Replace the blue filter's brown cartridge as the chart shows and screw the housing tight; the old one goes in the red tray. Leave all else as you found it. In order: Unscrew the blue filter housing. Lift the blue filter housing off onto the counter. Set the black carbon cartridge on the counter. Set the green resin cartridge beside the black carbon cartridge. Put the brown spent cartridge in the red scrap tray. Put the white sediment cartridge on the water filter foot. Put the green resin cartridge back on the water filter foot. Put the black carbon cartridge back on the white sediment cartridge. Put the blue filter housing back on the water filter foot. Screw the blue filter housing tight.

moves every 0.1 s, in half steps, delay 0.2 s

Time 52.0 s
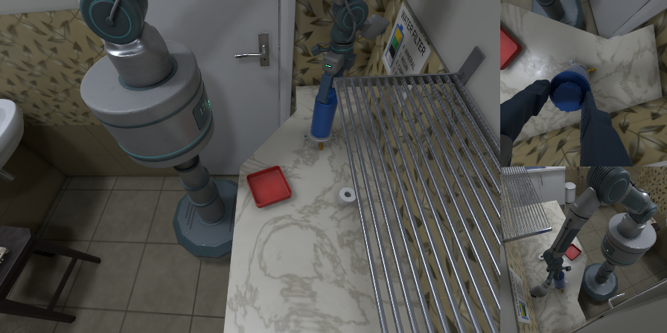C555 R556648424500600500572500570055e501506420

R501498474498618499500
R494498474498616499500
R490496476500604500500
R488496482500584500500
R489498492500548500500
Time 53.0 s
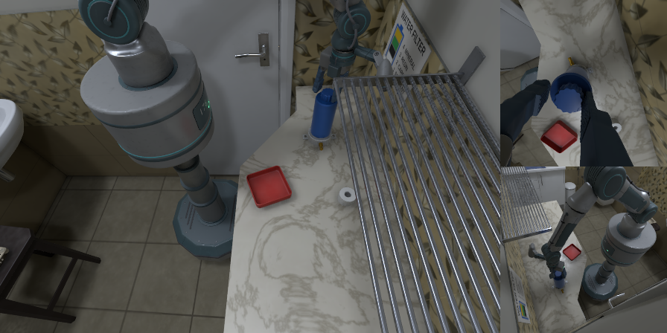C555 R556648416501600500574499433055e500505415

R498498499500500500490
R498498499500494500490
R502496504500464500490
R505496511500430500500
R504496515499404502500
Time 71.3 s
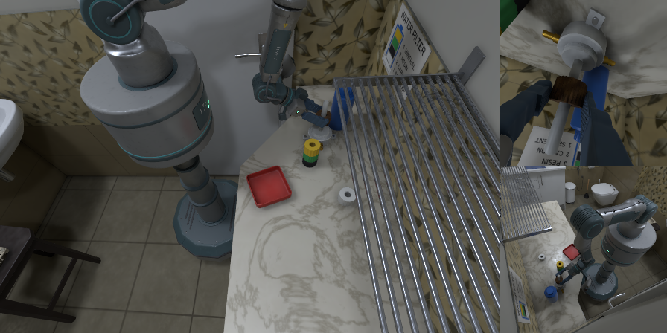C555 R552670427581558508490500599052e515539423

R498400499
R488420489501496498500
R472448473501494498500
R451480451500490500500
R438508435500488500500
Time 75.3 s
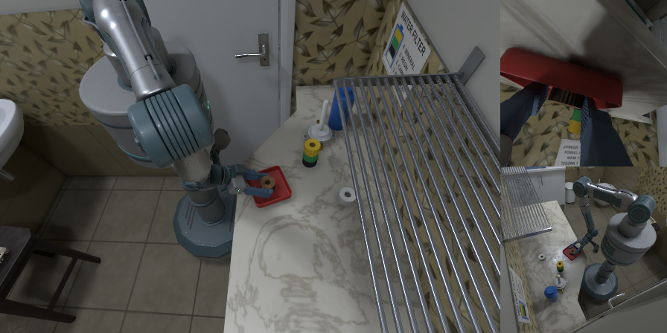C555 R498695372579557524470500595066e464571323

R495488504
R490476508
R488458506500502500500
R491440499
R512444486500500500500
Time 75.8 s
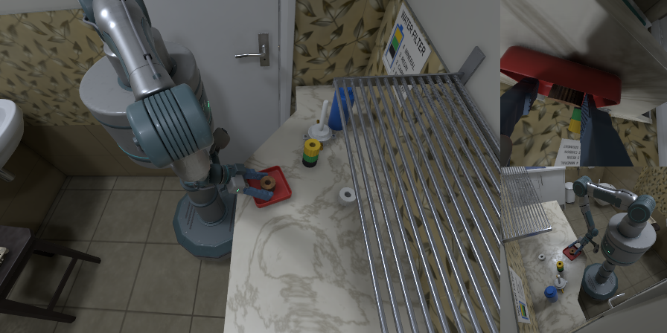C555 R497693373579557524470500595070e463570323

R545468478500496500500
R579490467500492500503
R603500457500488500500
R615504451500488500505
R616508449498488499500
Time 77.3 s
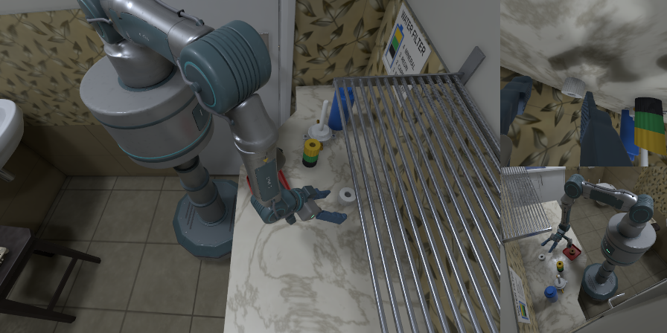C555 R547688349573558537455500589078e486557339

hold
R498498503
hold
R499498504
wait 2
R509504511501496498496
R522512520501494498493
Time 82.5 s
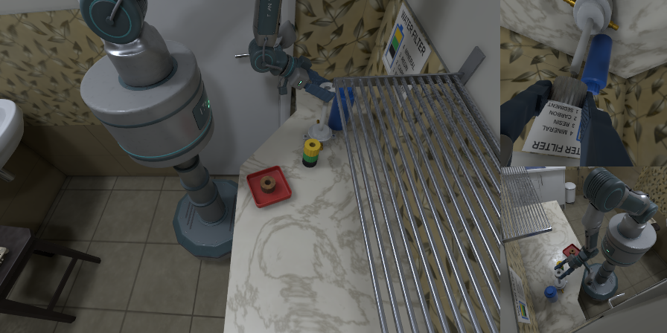C555 R552644428581558509489500599052e504511422

hold
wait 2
R498496496
hold
hold
R498498499
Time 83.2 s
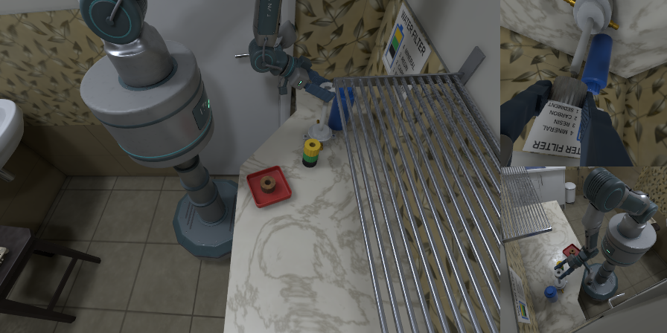C555 R552643427581558509489500599052e504511422

hold
R498506499
R501518498
R504528498
R501530498498502499500
R497532498
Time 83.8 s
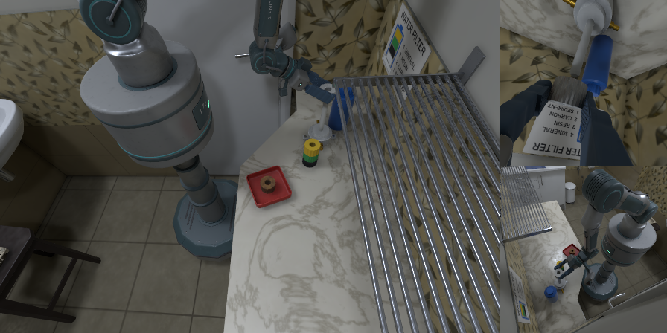C555 R553645427581558509489500599052e505514421

R498538499
R498554499
R498570499
R498580499
R498582499
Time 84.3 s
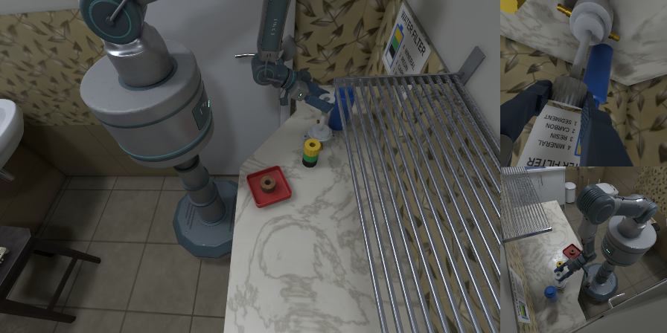C555 R553657427582557508490501599052e511525423

R497578498
R497570498
R497552500
R497530500
R498516499
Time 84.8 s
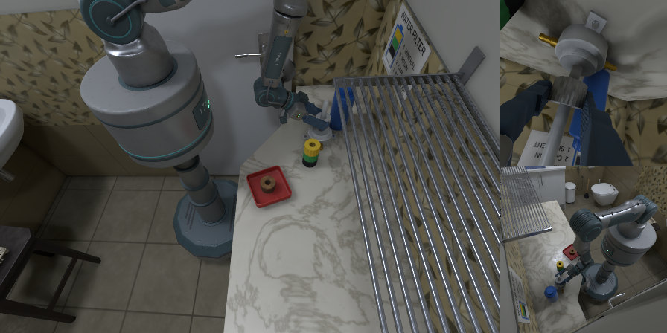C555 R553678427582557508490500599052e517548423

R497512498
R497506498
R498502499
hold
hold
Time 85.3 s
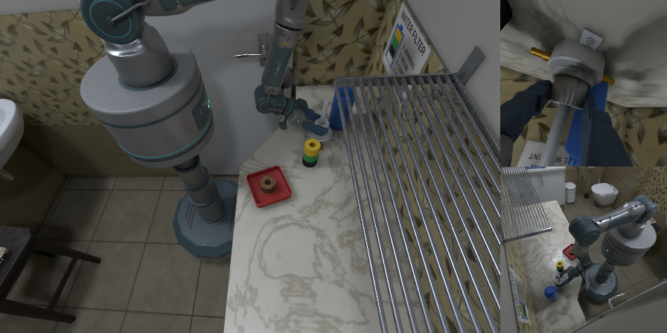C555 R553684427582557508490500599052e517554423

R497498500500500500518
hold
hold
hold
hold
hold
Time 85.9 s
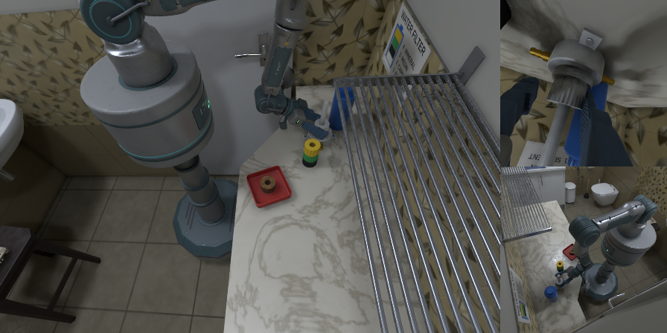C555 R553684427582557508490500599070e517554423

R490494500
R476490503500498500500
R456482501
R430472495
R409476487
R397492479
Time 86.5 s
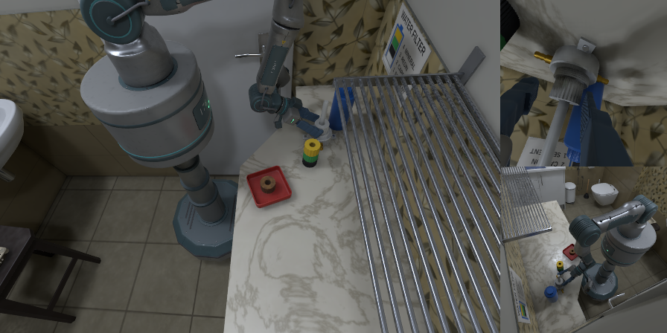C555 R547682427581557509489500599070e517553424

R399510466501504498504
R411522453501510498500
R442528433500518500507
R483528413500524500500
R509522411500524500500
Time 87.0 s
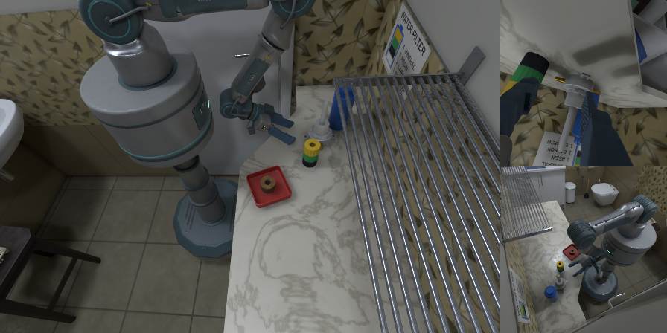C555 R522683419582557505494500600070e518564419

R514516427500520500500
R509508455500512500500
R503502482
hold
hold
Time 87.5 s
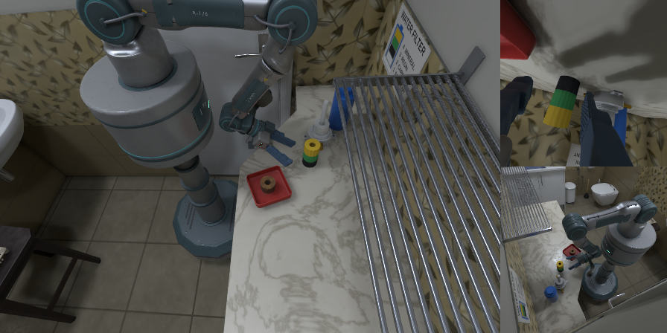C555 R524688401582557492510500599077e517569401

hold
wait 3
R499498502
hold
hold
hold
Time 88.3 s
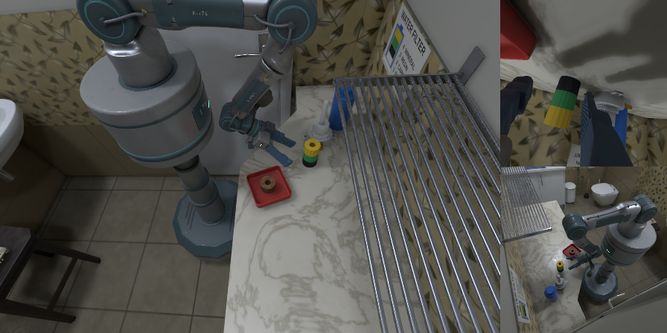C555 R524688401581557492510500599077e517569401

R514504498500502500497
R531512495500502500493
R545518492
R548520490500500500494
R549518493
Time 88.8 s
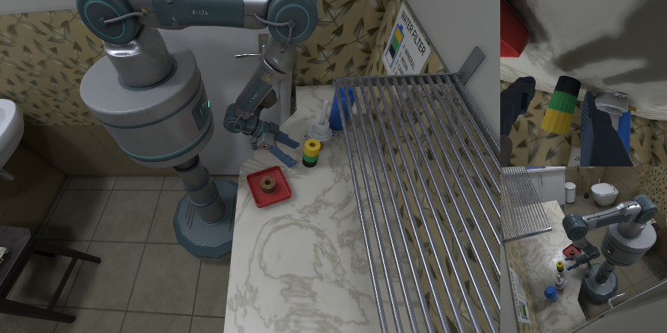C555 R528690401581557491511500599070e517569402

R545516495500500500496
R535510492500502500500
R520506489
R509502491
hold
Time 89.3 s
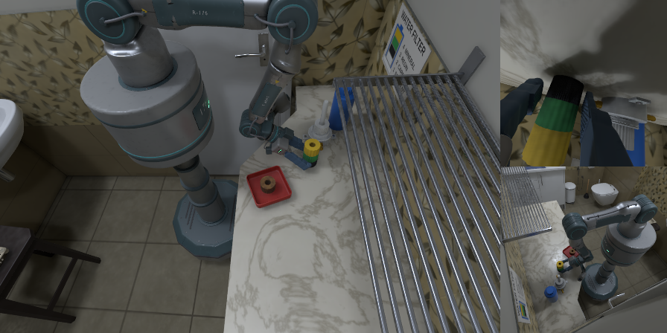C555 R540695398581557490512500599064e517568401

hold
R499496502500500500460
R499496502500500500460
R497498500500500500460
R497498500500500500460
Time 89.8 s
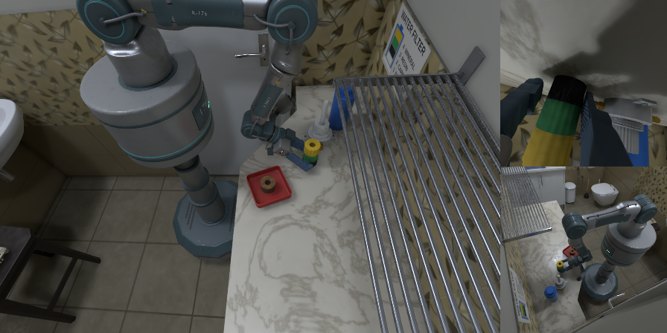C555 R541695398581557490512500599060e517568400

R497498500500500500490
R497498500500500500490
R497498500500500500490
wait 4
R499476502
R499450504
R500424517498496499500
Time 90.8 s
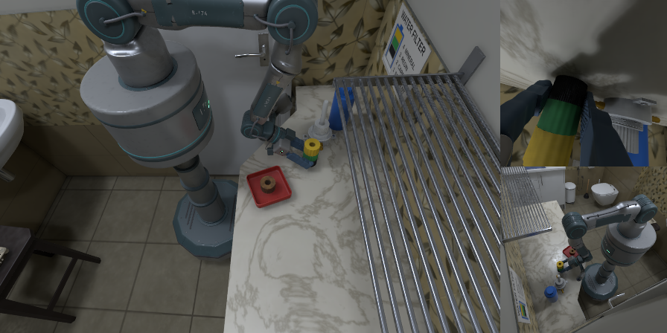C555 R541695398581558490512500599052e517568400

R500410532498492499500
R502406543500490500500
R503406548501490498500
R503406551500488497500
R504406549498488499500
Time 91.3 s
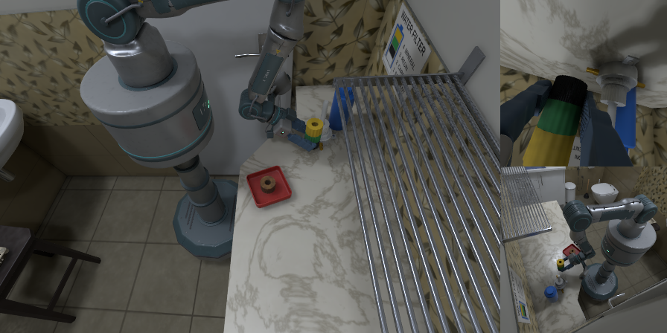C555 R541674405581558495506500600052e517549405

R503406548500488500500
R506408548501488498500
R519420553501488498500
R537438555500488500500
R544462548500490500500
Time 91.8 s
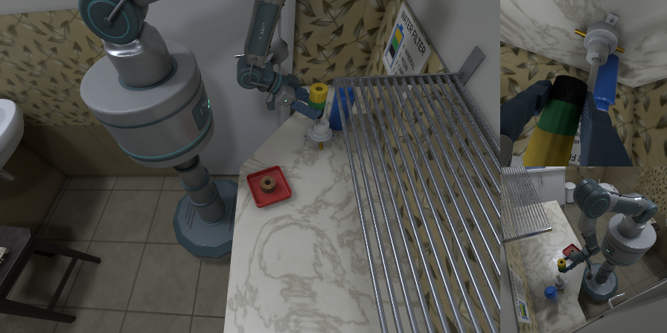C555 R543650418582557504496500600052e510522415

R539482535500494500500
R522494518
hold
R497496498
hold
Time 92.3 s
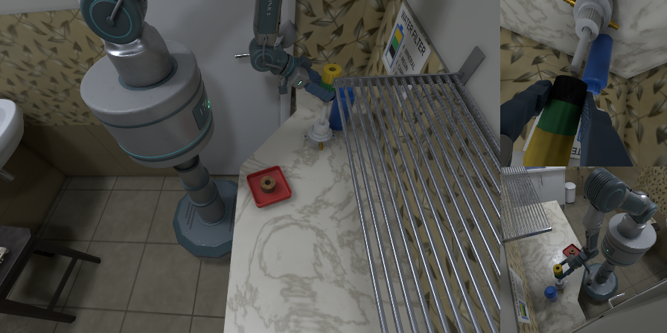C555 R553643428581558508490500599052e504511423

hold
hold
hold
R498498496
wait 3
R498510499
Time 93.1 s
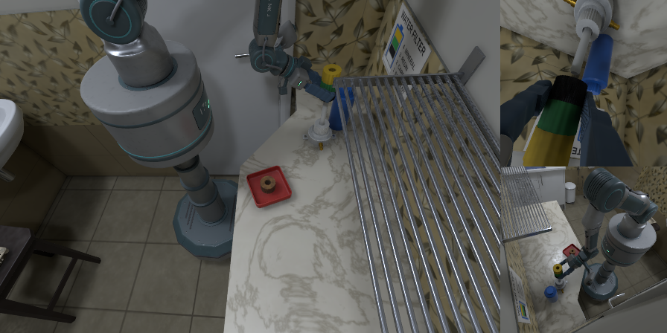C555 R552644427581558508490500599052e504512422

R500524497
R500530497
R498528499
R497534498
R497546498
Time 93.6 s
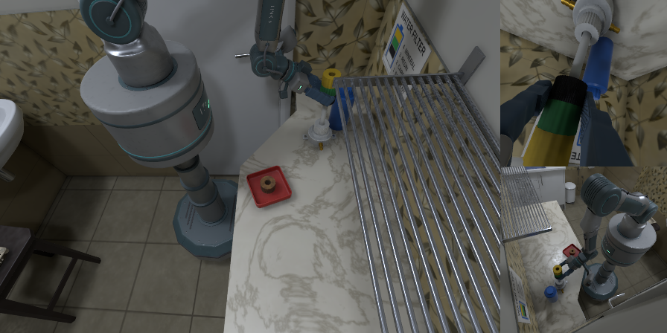C555 R553648427581558508490500599052e507516422

R498564499
R498574499
R497574500
R497564500
R497542498
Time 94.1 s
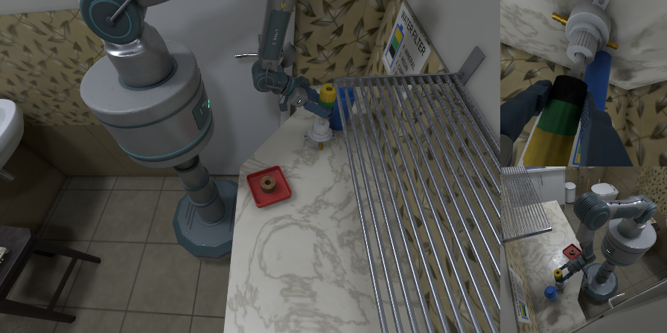C555 R553663427581558508490500599052e513532423

R497522498
R497512498
R498508499
R498504499
hold
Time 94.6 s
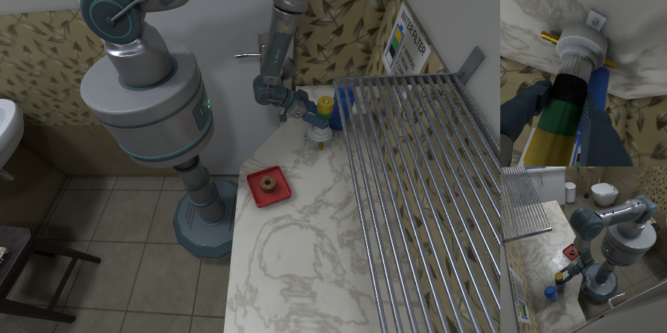C555 R553675427581558508490500599052e516544423

hold
R497502500500500500518
hold
hold
R498498499
hold
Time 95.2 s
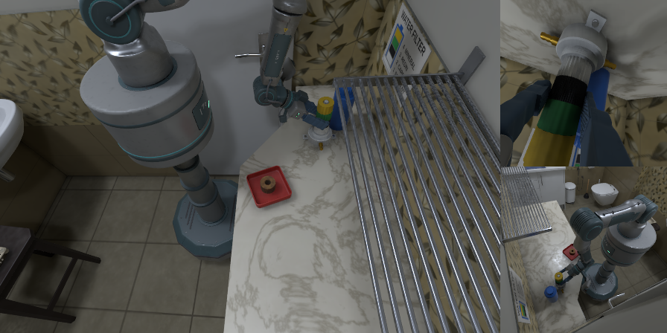C555 R553675427581557508490500599060e516545423

hold
R492494501
R479490505500498500500
R457484502
R433476495
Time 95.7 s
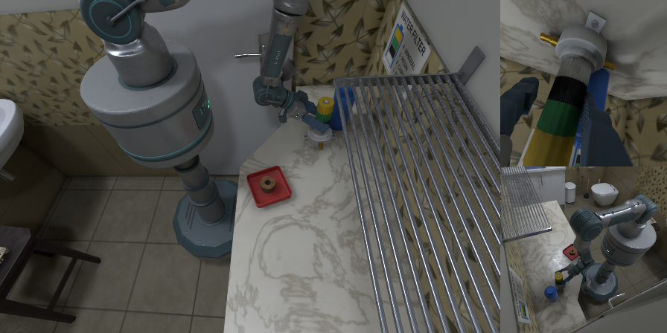C555 R552675427582557508490500599070e516545423

R431466493500498503500
R447456495499498509500
R472440498497500522500
R495422504495500535500
R510410510495500545497
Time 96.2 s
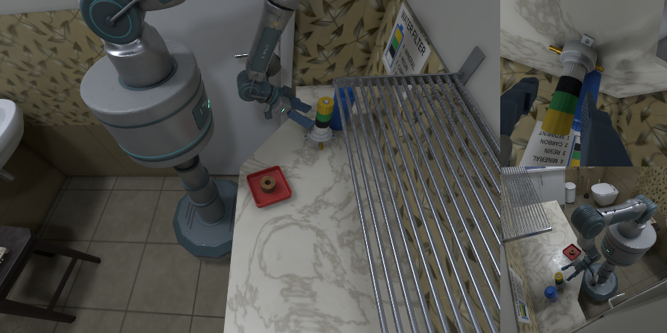C555 R539668427579560509488500599070e515539423

R520408514494498550500
R532414517493496551500
R554438528493494551500
R576462538493494551500
R583482541493494544500
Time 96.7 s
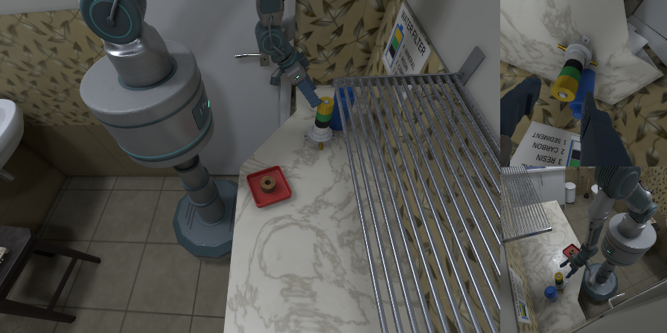C555 R542647429550586506487500599067e494498423

R570492536492490536500
R542496527493476524500
R521496515492460514500
R508498506490436510500
R508500503489418509500
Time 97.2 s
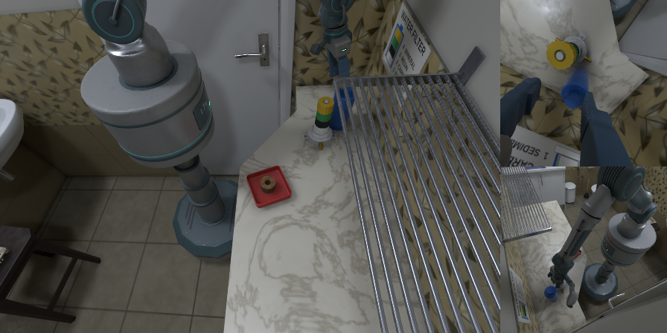C555 R561642438516599502476501597067e496500427

R510500500490412510500
R511498498492416511500
R511496495495428511500
R511496495497444508500
R503496495499468504500
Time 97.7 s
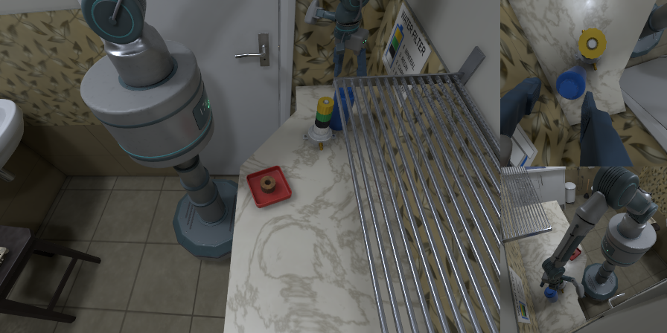C555 R564643439504600501419503558067e500506428

hold
R497496498
hold
R498502499498500499495
R500516497
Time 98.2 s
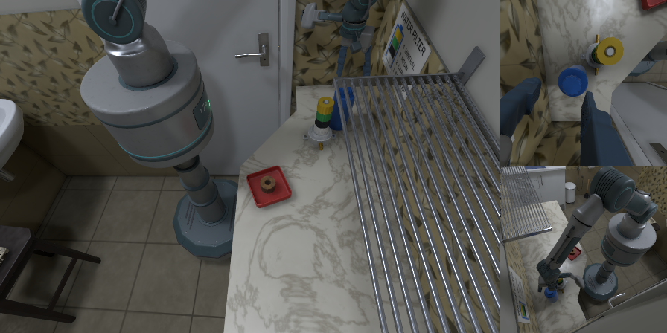C555 R566642439500600500406500534067e501508428

R498532496501502498491
R499544494
R498548496500502500500
R498542496
R500532497500500500494
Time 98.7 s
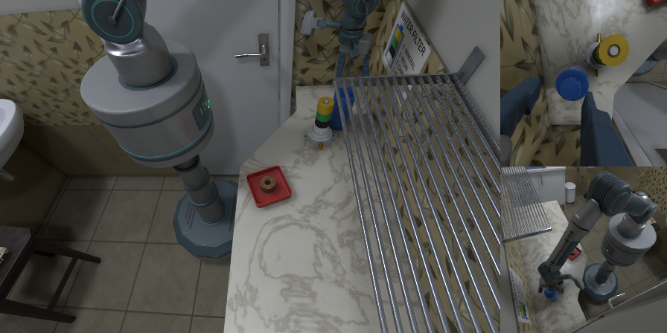C555 R566649438500600500406500535065e504512428

R502522497
R505514496
hold
hold
R497496498501500498460
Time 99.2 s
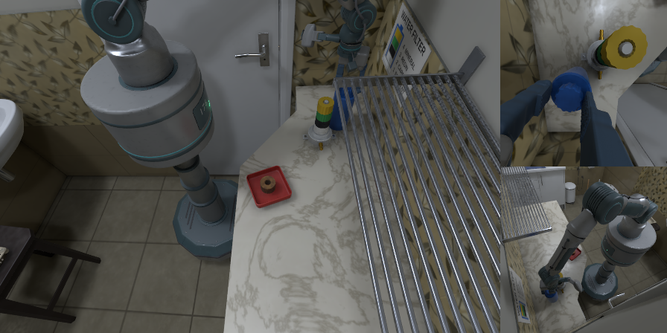C555 R567658438500600500406500535052e507519428

R497498498501500498460
R498498499500500500460
R498498499500500500490
R498498499500500500490
R497498498500500500490
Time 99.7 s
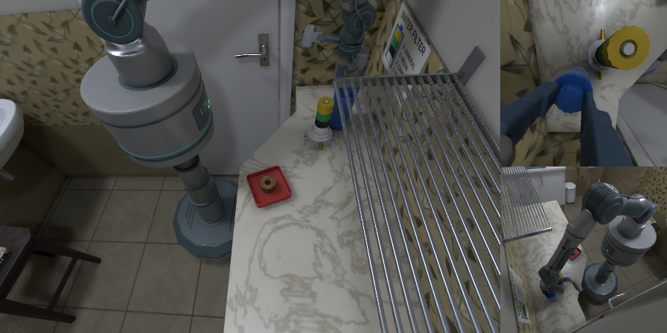C555 R567658438500600500406500535042e507519428

hold
hold
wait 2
R497472498
R496444495500496500500
R496416488501480498500
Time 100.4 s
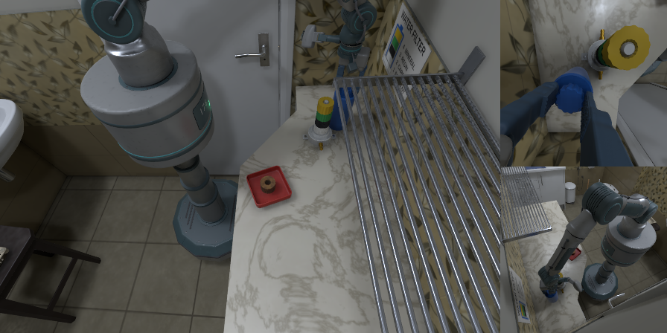C555 R567658438500600500406500535042e507519428

R492400477500464500500
R492392470498452499500
R491394467498444499500
R492394465500442500500
R494396464499442502500
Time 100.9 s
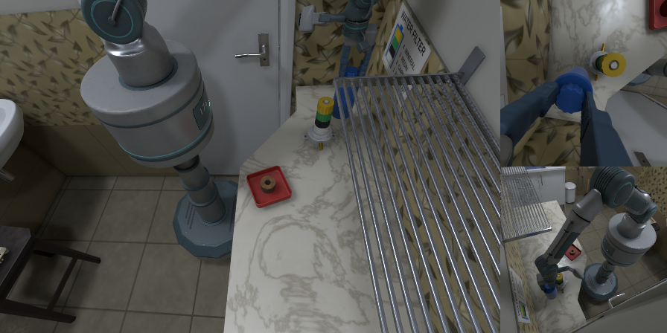C555 R566637434501600500401501512042e499504424

R488398462497438500500
R475406458498432499500
R450428453498426499500
R430456451498422499500
R429480458498434499500
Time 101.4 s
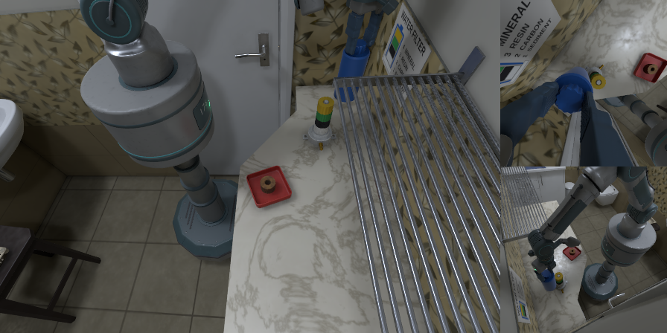C555 R563610424500600500411501455042e486488418

R445494471499454502500
R470500484499476502500
hold
hold
hold
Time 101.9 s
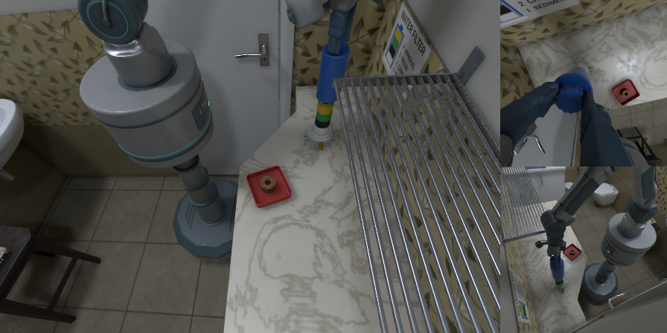C555 R548605415501600500445501417042e475479414

hold
hold
R497496500
R497494500
hold
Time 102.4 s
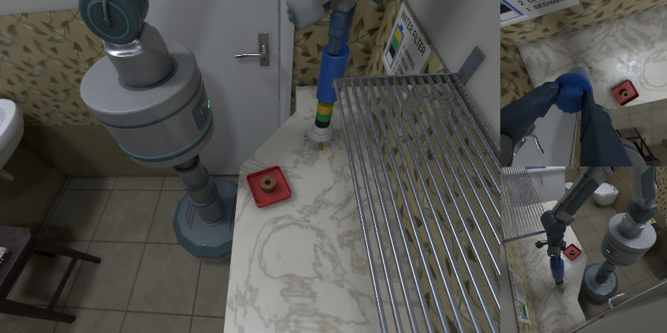C555 R548605415500600500445500417042e475479414

R497496500
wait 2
R497516498
R497538498
R497558498
R498570499
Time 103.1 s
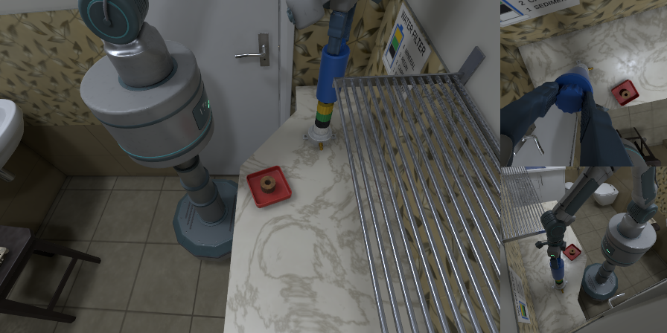C555 R548606415501600500445500417042e475479414

R498580499
R498584499
R497584498
R496582499
R497572500
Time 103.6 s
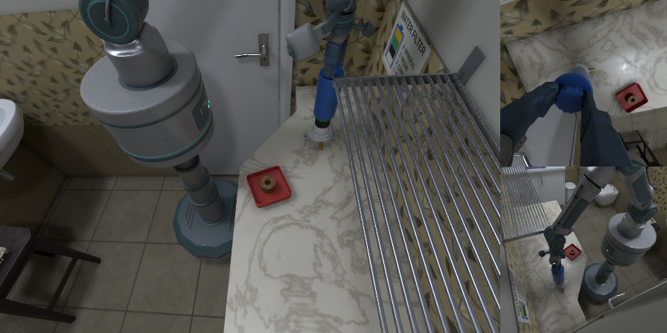C555 R549627415500600500445500417042e487489414

R497558500
R498538499
R498522499
R497514498
R496512499
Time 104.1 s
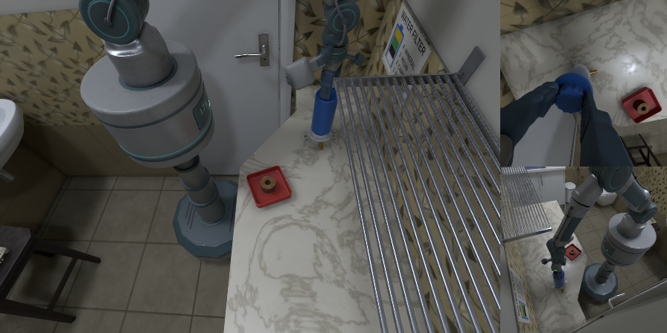C555 R548645415500600500445500417042e497500414

R497506500
hold
hold
R492500504500532500500
R489500509500568500500
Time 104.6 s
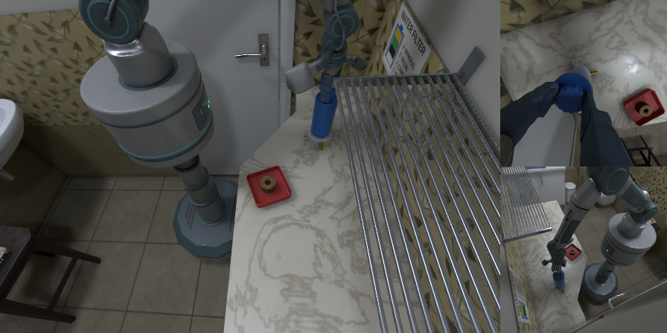C555 R549648415501600500445501417042e498502414

R488500514502592501500
R489500516502602501500
R492500519503608502500
R495500521504610501500
R500500522504610501500
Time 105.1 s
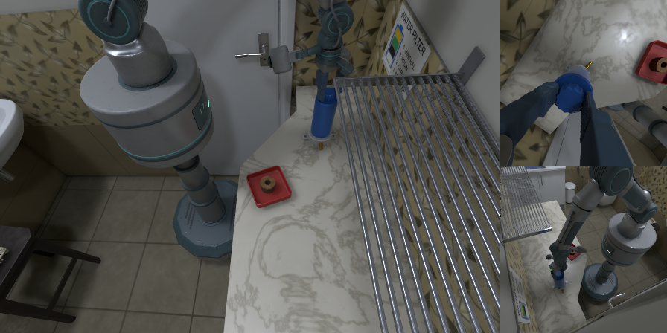C555 R546648418501600499403501474042e497501416

R505500521504610501500
R509500519504610498500
R513500516504612498500
R515500513504612498500
R518500510504612498500
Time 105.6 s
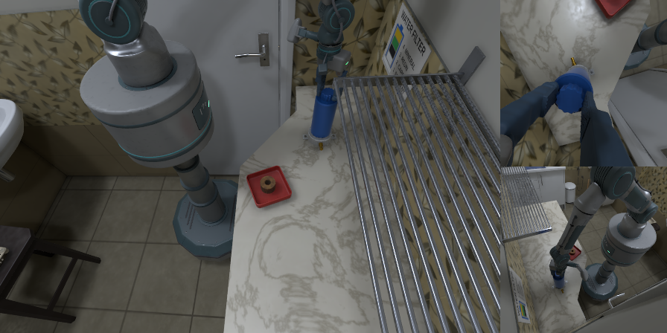C555 R548648423499600498428501569042e498502420

R521500505502612497500
R520500502502614497500
R521500495502616497500
R519500491501616496500
R516500487501616496500
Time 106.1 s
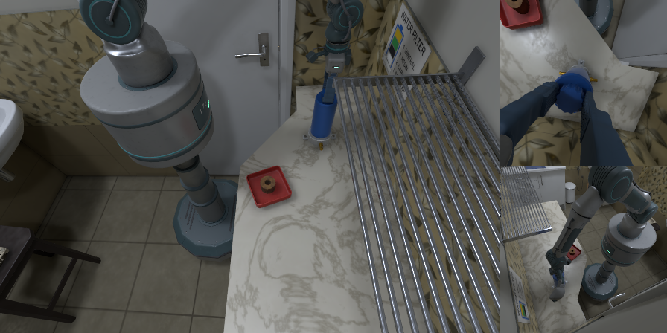C555 R553648425498600499525501597042e500504421

R514500483501618496500
R509500480501620496500
R506498477500620497500
R499498477500618497500
R496498478500616497500
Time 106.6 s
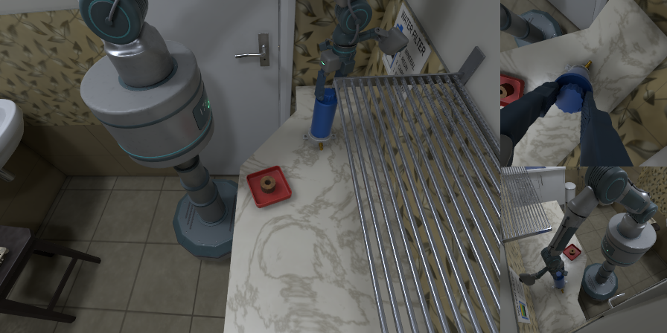C555 R557648421499600500598501522042e501506418

R492498480500604497500
R491498484498584499500
R494498491498548499500
R495498497498516499500
R498498499498502499500
